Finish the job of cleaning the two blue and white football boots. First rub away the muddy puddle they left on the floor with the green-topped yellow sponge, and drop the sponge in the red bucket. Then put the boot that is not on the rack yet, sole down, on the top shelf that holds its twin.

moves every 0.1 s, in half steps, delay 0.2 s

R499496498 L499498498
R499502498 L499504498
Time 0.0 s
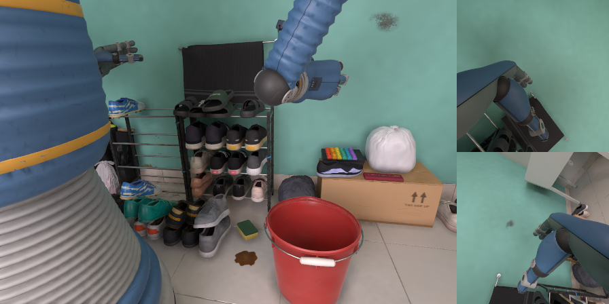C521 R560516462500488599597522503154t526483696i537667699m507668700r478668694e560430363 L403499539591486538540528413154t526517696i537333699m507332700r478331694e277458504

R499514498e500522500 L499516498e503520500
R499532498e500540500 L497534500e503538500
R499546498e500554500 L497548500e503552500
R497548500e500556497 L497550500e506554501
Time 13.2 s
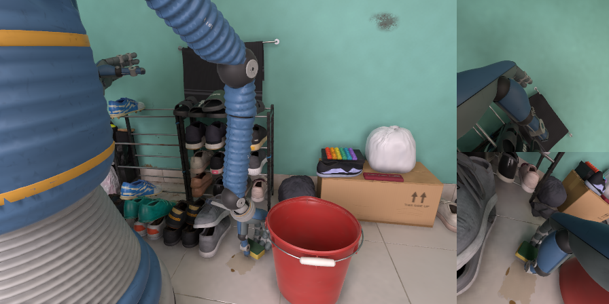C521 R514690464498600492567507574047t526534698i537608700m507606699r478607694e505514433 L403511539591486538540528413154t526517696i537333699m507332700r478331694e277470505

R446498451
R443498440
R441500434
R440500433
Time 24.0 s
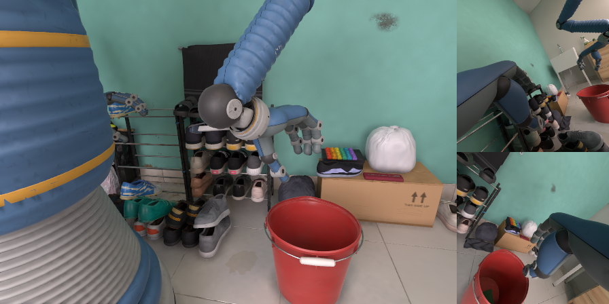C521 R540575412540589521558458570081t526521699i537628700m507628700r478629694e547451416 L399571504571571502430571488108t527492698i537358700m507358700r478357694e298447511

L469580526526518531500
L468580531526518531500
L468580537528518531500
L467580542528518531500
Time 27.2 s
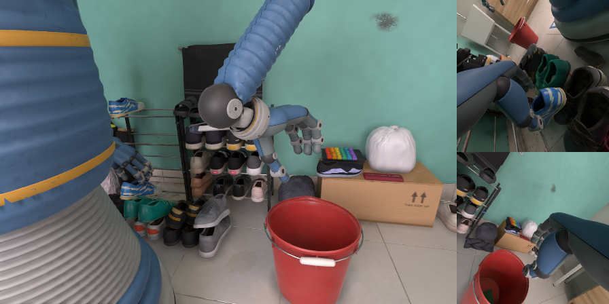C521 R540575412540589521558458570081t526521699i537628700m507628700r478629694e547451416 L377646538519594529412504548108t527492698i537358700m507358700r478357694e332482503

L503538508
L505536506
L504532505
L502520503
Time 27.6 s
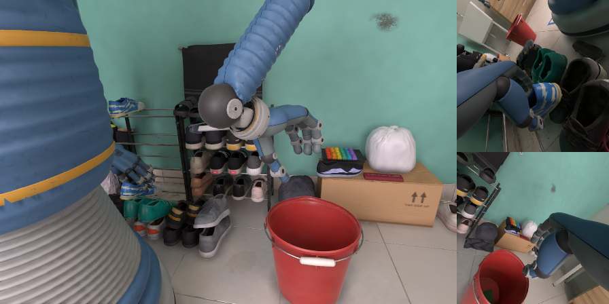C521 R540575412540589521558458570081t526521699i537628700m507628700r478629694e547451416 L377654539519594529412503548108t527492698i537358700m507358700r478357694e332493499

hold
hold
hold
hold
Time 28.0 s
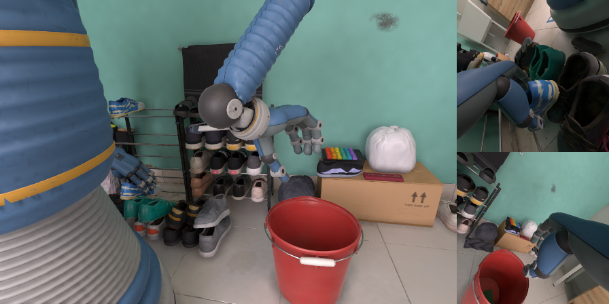C521 R540575412540589521558458570081t526521699i537628700m507628700r478629694e547451416 L378657540519593530412503547108t527492698i537358700m507358700r478357694e331496497

hold
Lt500497500i500504500m500505500r500505500
hold
Li500504500m500505500r500505500
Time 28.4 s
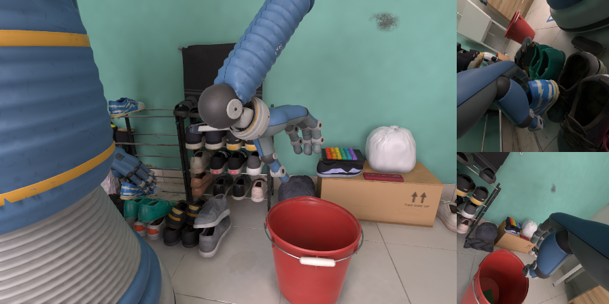C521 R540575412540589521558458570081t526521699i537628700m507628700r478629694e547451416 L378657540519593530412503547107t527491698i537359700m507359700r478358694e331496497

Lt500497500i500504500m500505500r500505500
Li500504500m500505500r500505500
Lt499497500i500504500m500505500r500505500
Lt499497500i500504500m500505500r500505500
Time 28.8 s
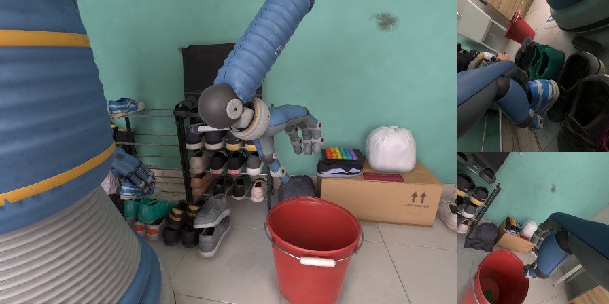C521 R540575412540589521558458570081t526521699i537628700m507628700r478629694e547451416 L378657540519593530412503547097t527488698i537364700m507366700r478365694e331496497

Lt500497500i500505500m500505500r500505500
Lt500497500i500505500m500505500r500505500
Lt500497500i500505500m500505500r500505500
Lt500496500i500505500m500505500r500505500
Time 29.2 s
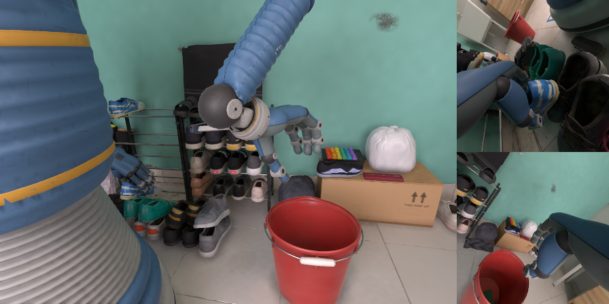C521 R540575412540589521558458570081t526521699i537628700m507628700r478629694e547451416 L378657540519593530412503547088t526485698i537370700m507372700r478371694e331496497

Lt500496500i500505500m500505500r500505500
Lt500496500i500505500m500505500r500505500
Lt500495500i500505500m500505500r500505500
Lt500495500i500506500m500505500r500505500
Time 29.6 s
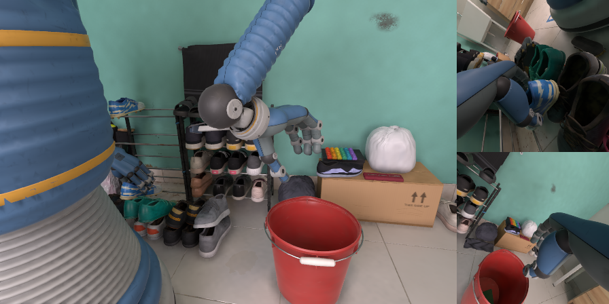C521 R540575412540589521558458570081t526521699i537628700m507628700r478629694e547451416 L378657540519593530412503547077t526480698i537376700m507379700r478377694e331496497

Lt500495500i500506500m500505500r500505500
Lt500495500i500506500m500505500r500505500
Lt500495500i500506500m500505500r500505500
Lt500494500i500506500m500505500r500505500
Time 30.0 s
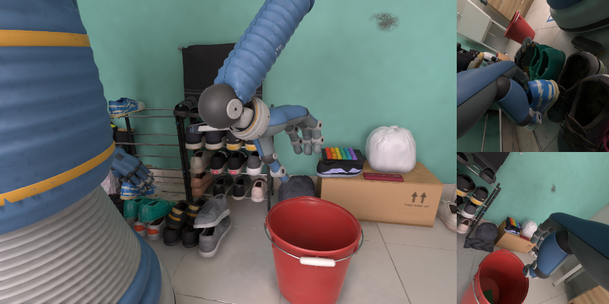C521 R540575412540589521558458570081t526521699i537628700m507628700r478629694e547451416 L378657540519593530412503547065t527474698i537383700m507385700r478384694e331496497

Lt500495499i500503499m500501499r500505500
Lt501486498i500507499m500502499
Lt501477496i500511497m500505498
Lt502476496i500513497m500507498
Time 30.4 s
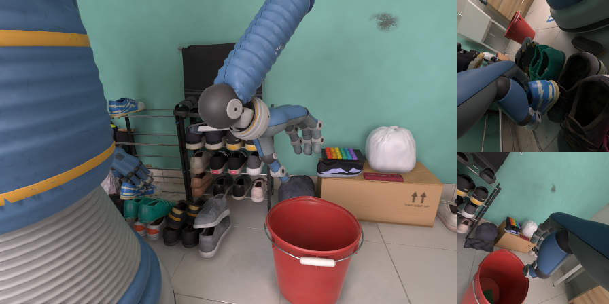C521 R540575412540589521558458570081t526521699i537628700m507628700r478629694e547451416 L378657540519593530412503547060t527472698i537385700m507386699r478390694e331496497

Lt502475496i500516497m500509498r500502500
Lm500509498r500503500
Lm500509498
hold
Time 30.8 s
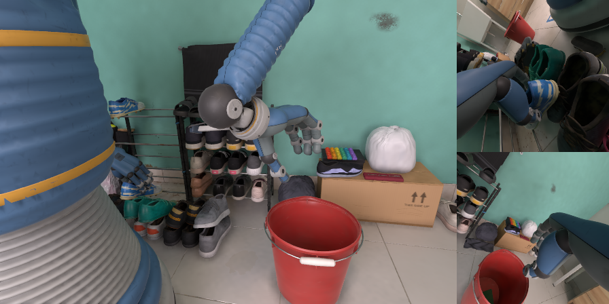C521 R540575412540589521558458570081t526521699i537628700m507628700r478629694e547451416 L378657540519593530412503547056t527469698i537386700m507387700r478392694e331496497

hold
L497480492
L495462486
L493438478e495424534
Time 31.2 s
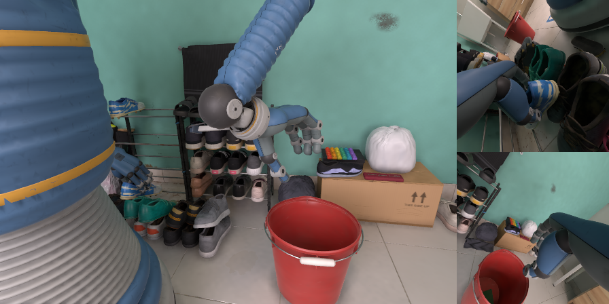C521 R540575412540589521558458570081t526521699i537628700m507628700r478629694e547452416 L378656540519593530412503547055t527469698i537387700m507388700r478393694e331495498

L493422470502498499500
L489410456502496499500
L490402443503496498500
L490396437505496496500
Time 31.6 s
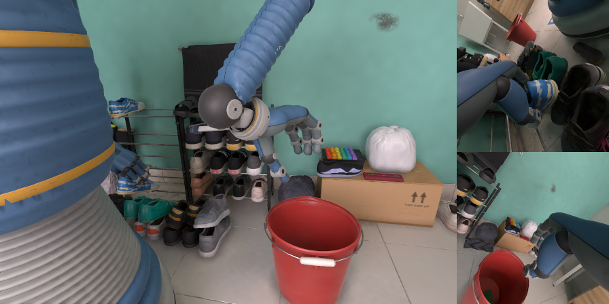C521 R540575412540589521558458569081t526521699i537628700m507628700r478629694e547452416 L376644534518593533411501546055t527469698i537387700m507388700r478393694e329477505

L492394439505496496500
L495390446505494494500
L498386454505494494500
L500382467506494495500
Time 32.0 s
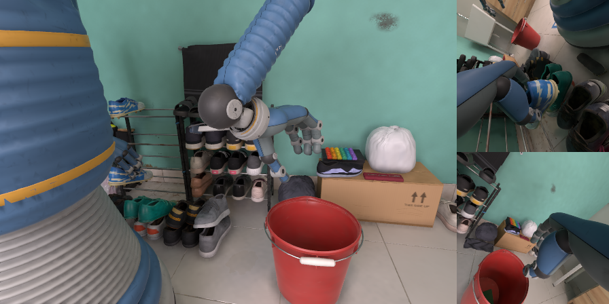C521 R540575412540589521558458569081t526521699i537628700m507628700r478629694e547452416 L375625523518590539409500542055t527468698i537387700m507388700r478393694e323456510

L506380478506494495500
L510380490508494494500
L511380494509492496500e492400489
L512380499509492496500
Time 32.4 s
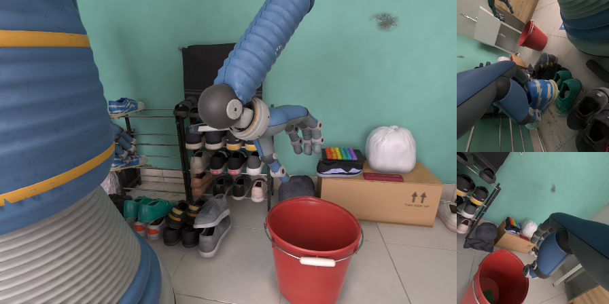C521 R540575412540589521558458569081t526521699i537628700m507628700r478629694e547452416 L375603519519587545407501537055t527468698i537387700m507388700r478393694e321436510

L513378498509492496500
L512378499511492494500
L512378499511492494500t500478496
L512380499511492494500
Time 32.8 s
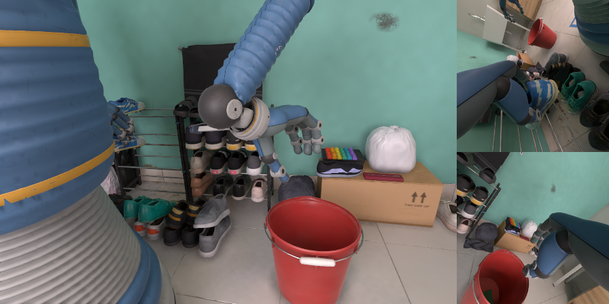C521 R540575412540589521558458569081t526521699i537628700m507628700r478629694e547452416 L377580519518584552405501531055t527468698i537387700m507388700r478393694e320416506

L512380499512492496500
L510384500512492496500
L510392500510492497500
L507414502508494497500
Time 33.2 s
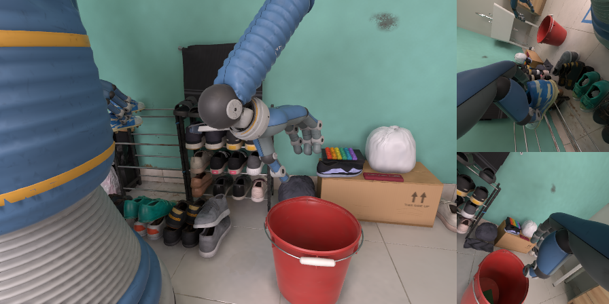C521 R540575412540589521558458569081t526521699i537628700m507628700r478629694e547452416 L379558519517579559403501526055t527469698i537387700m507388700r478393694e321396498

L506438501508496497500
L501466502
hold
hold
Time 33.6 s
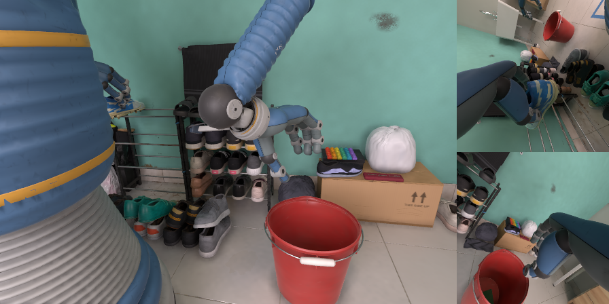C521 R540575412540589521558458569081t526521699i537628700m507628700r478629694e547451416 L380545519516577562403502523055t527469698i537387700m507388700r478393694e321386492

hold
L499496498
L500496500
L502496513
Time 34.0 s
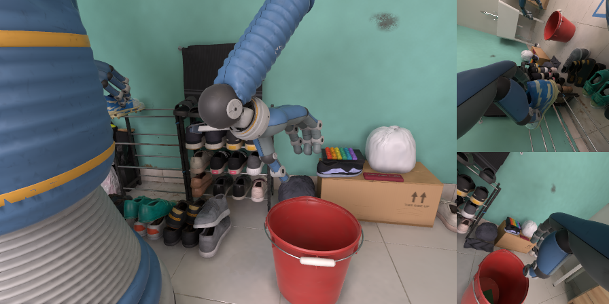C521 R540575412540589521558458570081t526521699i537628700m507628700r478629694e547451416 L380545519516576562403502523055t527469698i537387700m507388700r478393694e321386492

L508498534e490508507
L514500565
L520502587
L524500605
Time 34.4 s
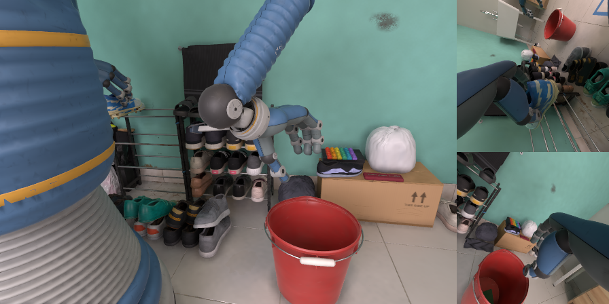C521 R540575412540589521558458570081t526521699i537628700m507628700r478629694e547451416 L382546525516576562403502523055t527469698i537387700m507388700r478393694e320386493

L526500611
L525500614
L525502614
L525500614
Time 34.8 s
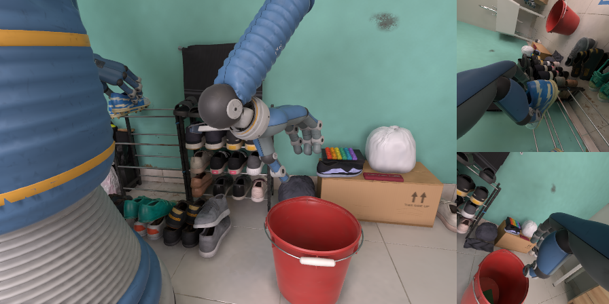C521 R540575412540589521558458570081t526521699i537628700m507628700r478629694e547451416 L387547546516577562403501523055t527469698i537387700m507388700r478393694e317391496

L525500614e477558530
L526500611
L521502604
L517512582
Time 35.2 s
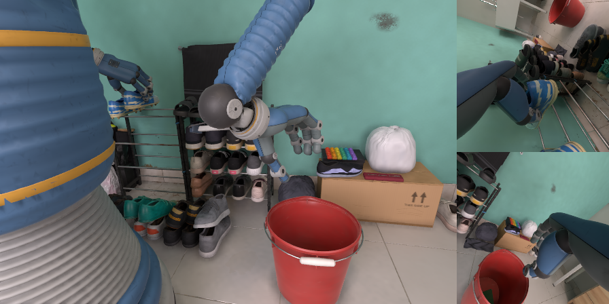C521 R540575412540589521558458570081t526521699i537628700m507628700r478629694e547451416 L393549568515577561403501523055t527469698i537387700m507388700r478393694e313400501

L513522558
L506540531
L502548513
L500546503
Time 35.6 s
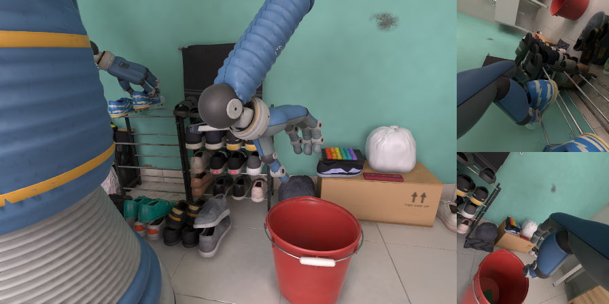C521 R540575412540589521558458570081t526521699i537628700m507628700r478629694e547452416 L396553581516577561403501523055t527469698i537387700m507388700r478393694e314410505

L499534498
L500516497
L499504496
hold
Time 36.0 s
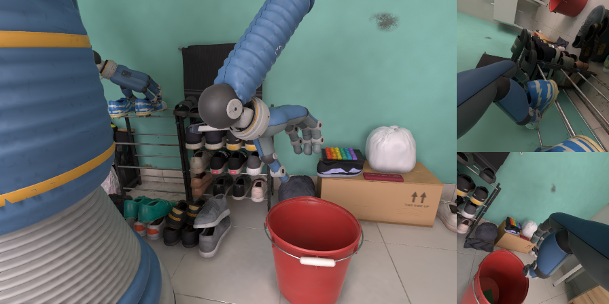C521 R540575412540589521558458570081t526521699i537628700m507628700r478629694e547452416 L396561581516577562403502523055t527469698i537387700m507388700r478393694e315416507

hold
hold
L499498498t499483497i500511498m500506498
Lt500494499i500504499m500502499
